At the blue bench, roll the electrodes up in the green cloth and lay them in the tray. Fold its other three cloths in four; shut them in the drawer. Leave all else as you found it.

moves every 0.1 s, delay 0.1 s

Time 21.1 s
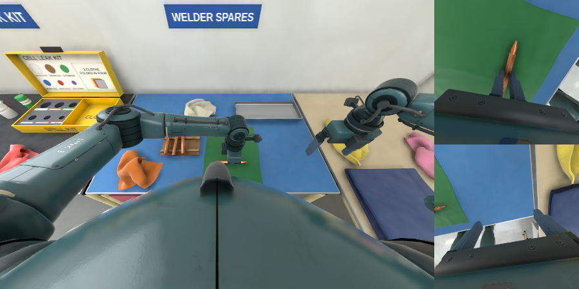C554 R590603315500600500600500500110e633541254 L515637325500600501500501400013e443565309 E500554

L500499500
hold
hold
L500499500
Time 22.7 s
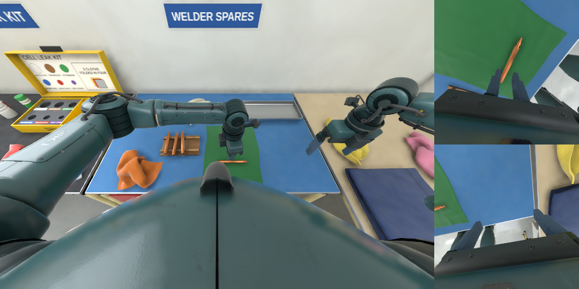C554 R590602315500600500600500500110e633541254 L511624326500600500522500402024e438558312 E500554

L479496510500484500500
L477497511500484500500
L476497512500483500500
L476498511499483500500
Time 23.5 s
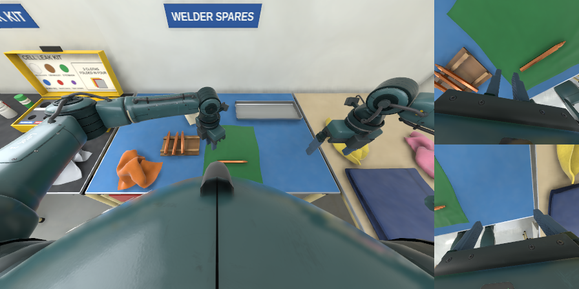C554 R590602315500600500600500500110e633541254 L492621335500600500566500425024e422558309 E500554

L480500509500483500500
L479501509500484500500
L478501509500484500500
L477501509500483500500
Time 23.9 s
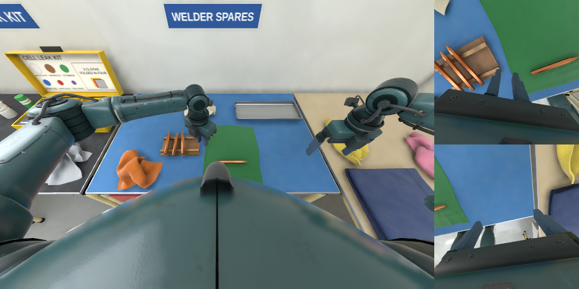C554 R590602315500600500600500500110e633541254 L482621340501600500584500446024e414558306 E500554

L476501509500483501500
L476502509500483500500
L478502509500483500500
L479502508500483500500
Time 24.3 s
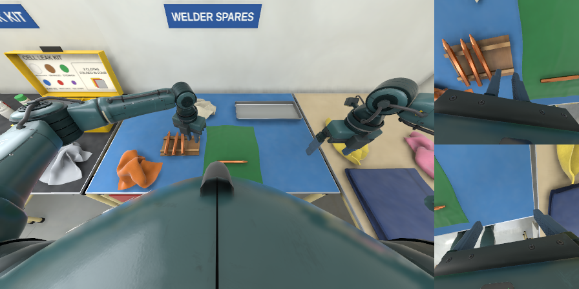C554 R590602315500600500600500500110e633541254 L473622343500600500594500466024e409558304 E500554

L480502507500483500500
L483503506500484500500
L485504506500484500500
L489505504500483500500e495500497
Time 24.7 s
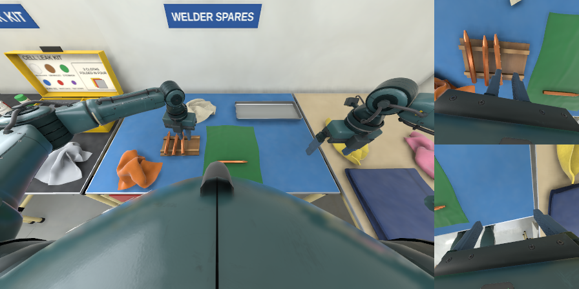C554 R590602315500600500600500500110e633541254 L465623346500600500600500491024e405558301 E500554

L492506503500484500500e497500498
L496511502500489500500
L498517501500494500500
L500519500500497500500
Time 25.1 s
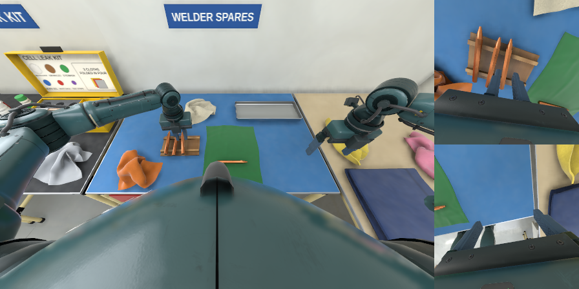C554 R590603315500600500600500500110e633541254 L461626347500600500599500513024e404559300 E500554

L500518500
L500511500
hold
L501500500
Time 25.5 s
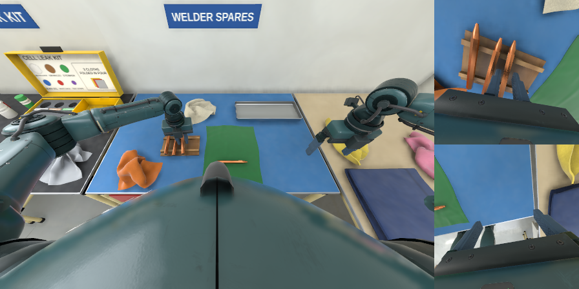C554 R590603315500600500600500500110e633541254 L461633347500600500599500516024e405563300 E500554

hold
hold
hold
L500500500500500500476
hold
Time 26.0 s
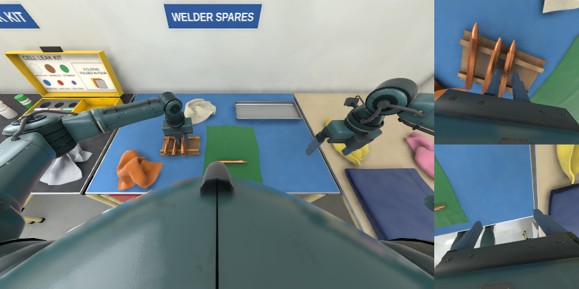C554 R590603315500600500600500500110e633541254 L461633347500600500599500515019e405563300 E500554

hold
hold
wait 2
L501489500
L501478500500501500500
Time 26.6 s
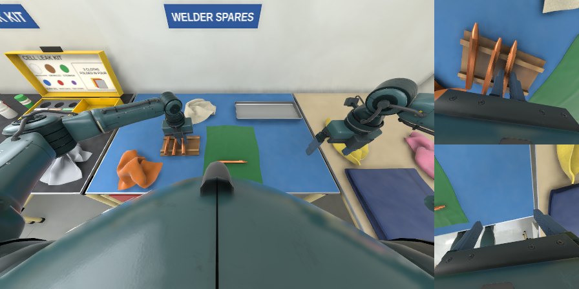C554 R590603315500600500600500500110e633541254 L461633347500600500599500515013e405563300 E500554

L503478500500506500500
L506486498500511500500
L511491497500515500500
L514494495500517500500
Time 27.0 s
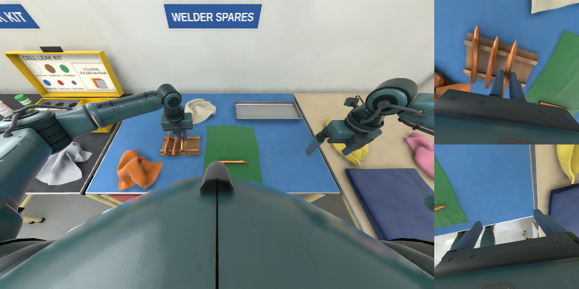C554 R590603315500600500600500500110e633541254 L463626347500600500600500507013e404560300 E500554

L518496493500518501500e509495507
L520497492500518501500
L522497492500517500500
L524497491500517500500
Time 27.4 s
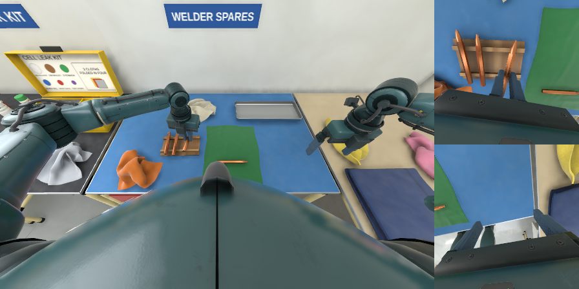C554 R590602315500600500600500500110e633541254 L470623344500600500598500481013e408558303 E500554

L525497491500518500500
L525498491500518500500
L525499491500518500500
L524499491500518500500
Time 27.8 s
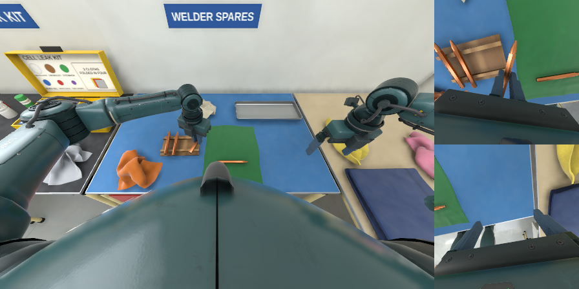C554 R590602315500600500600500500110e633541254 L482623340500600500588500453013e416559307 E500554

L523499492500517500500
L521499493500517500500
L521500494500518500500
L521500494500518500500
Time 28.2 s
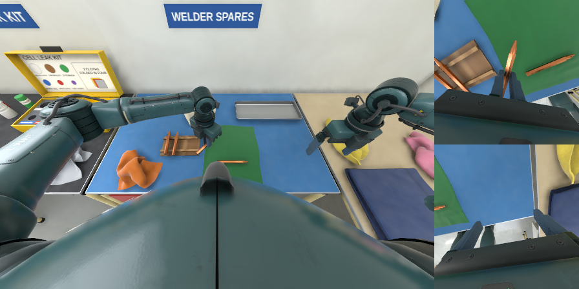C554 R590602315500600500600500500110e633541254 L490622337500600500575500434013e422559308 E500554

L522501494500517500500e518497505
L523501494500517500500e520497505
L524501494500518499500e520499504
L523502494500518500500
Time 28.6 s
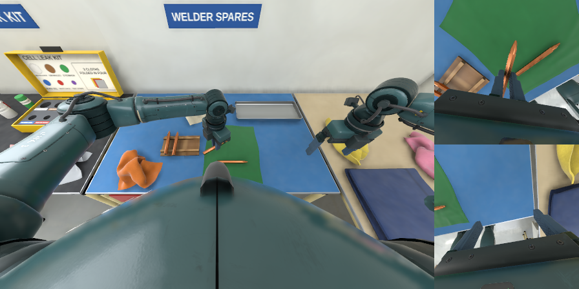C554 R590602315500600500600500500110e633541254 L500623335500600500555500417013e430558311 E500554

L521503495500518500500
L520503496500517500500
L518504496500517500500
L516505496501518500500
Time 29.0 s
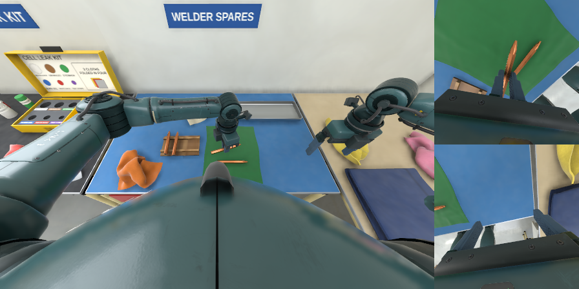C554 R590602315500600500600500500110e633541254 L509624333500600500531500405013e438558311 E500554

L512506497501518499500
L508508498500516500500
L503514499500511500500
L501519499500506500500
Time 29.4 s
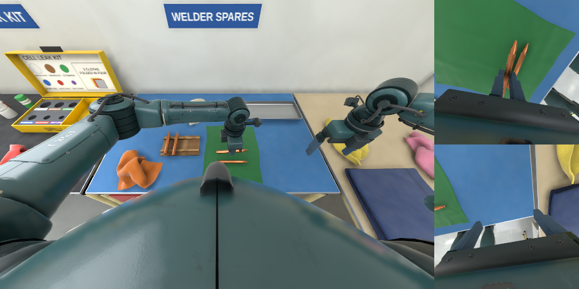C554 R590602315500600500600500500110e633541254 L514627332500600500506500400013e443559311 E500554

L500521500
L500519501500501500500
L500511500
L500503500
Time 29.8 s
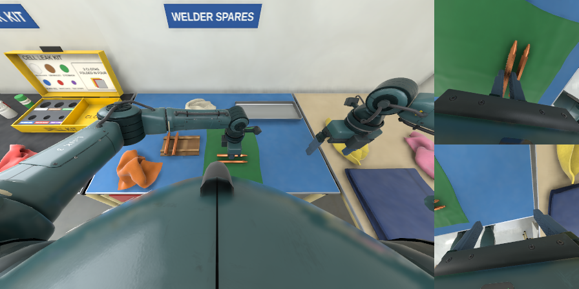C554 R590602315500600500600500500110e633541254 L514636331500600500500500400013e445564310 E500554

hold
hold
L500500500500500500510
L500500500500500500506
hold
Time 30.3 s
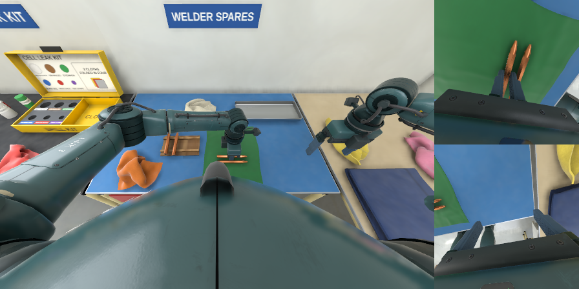C554 R590602315500600500600500500110e633541254 L514636331500600500500500400015e445564310 E500554

hold
hold
hold
hold
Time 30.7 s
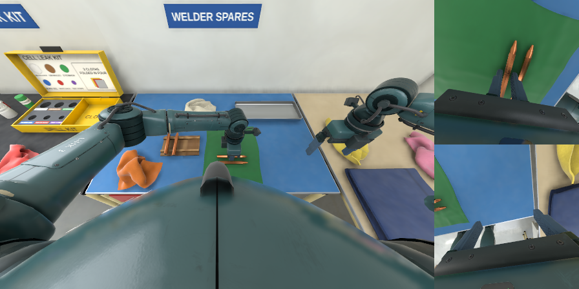C554 R590602315500600500600500500110e633541254 L514636331500600500500500400019e445564310 E500554

L500488500e498491503
L500477500e496486505
L499473500500497500500e496486505
L499476500500494500500
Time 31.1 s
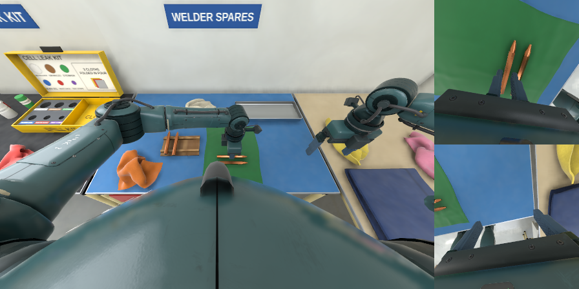C554 R590603315500600500600500500110e633541254 L515632332500600500500500400019e444561311 E500554

L496482501500490500500
L492490502499486500503
L488495503499483500500
L484496504500483500500
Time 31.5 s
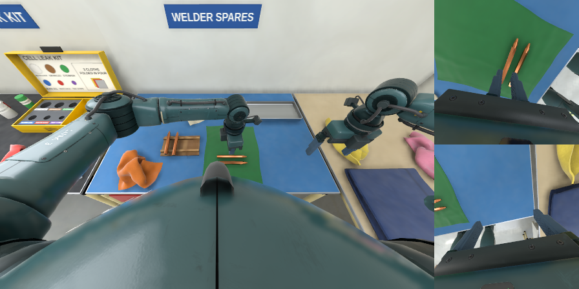C554 R590603315500600500600500500110e633541254 L513624332500600500514500401019e441558312 E500554

L480496505500483500500
L477496506500483500500
L476498506500483500500
L475498506500483500503
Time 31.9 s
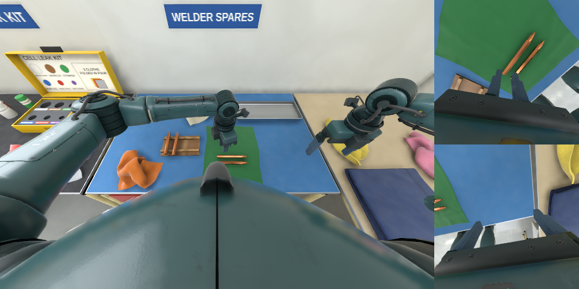C554 R590603315500600500600500500110e633541254 L505622334500600500539500408022e434558311 E500554

L473498506500483500500e477496497
L473499507500483500500
L473499507499483500500
L474500506499483500500
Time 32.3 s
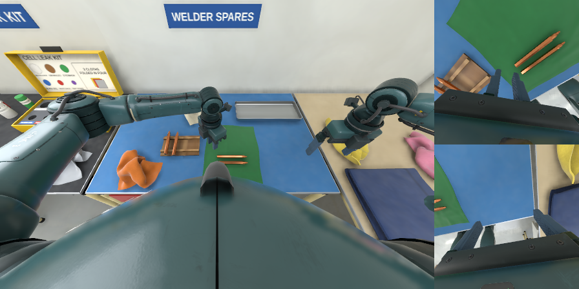C554 R590602315500600500600500500110e633541254 L493621337500600501561500421025e424557310 E500554

L475500506500483500500
L475500506500483500500
L472500507500483500500
L470501507500484500500
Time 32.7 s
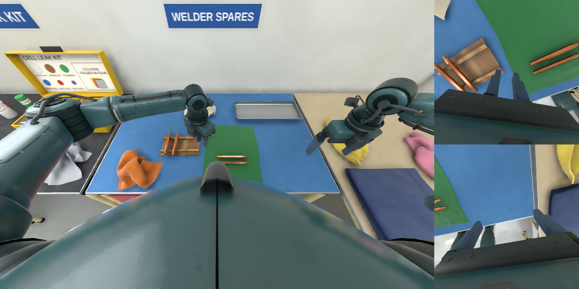C554 R590602315500600500600500500110e633541254 L482621339500600500579500439025e415557307 E500554

L468502507500484500500
L468502507500483500500
L468502508500483500500e480496490
L469503508500483500500
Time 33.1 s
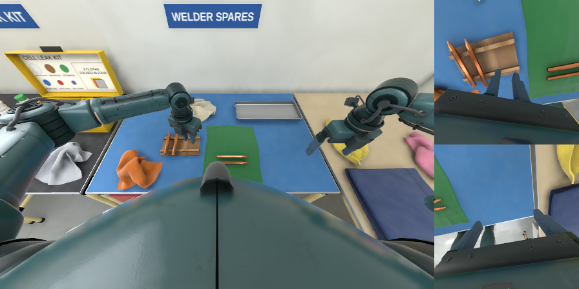C554 R590602315500600500600500500110e633541254 L469622342500600500592500460025e406557302 E500554

L472504507500483500500
L476504506499483500500
L481505505499483500500
L486507503500484501500
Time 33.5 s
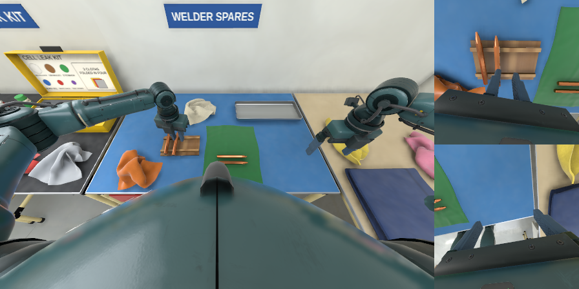C554 R590602315500600500600500500110e633541254 L457623345501600500599499484025e399557298 E500554

L493512501500488501500
L498516501500493500500
L500519500
L500518500
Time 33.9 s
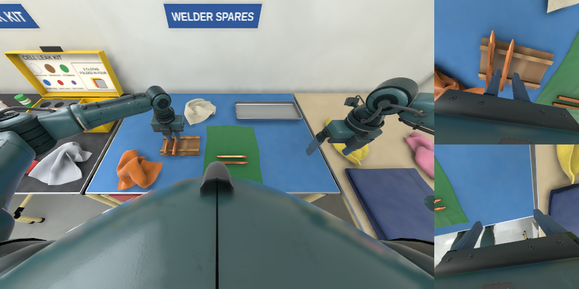C554 R590602315500600500600500500110e633541254 L453629346500600500600500503025e399560297 E500554

L500511500
hold
hold
L500500500
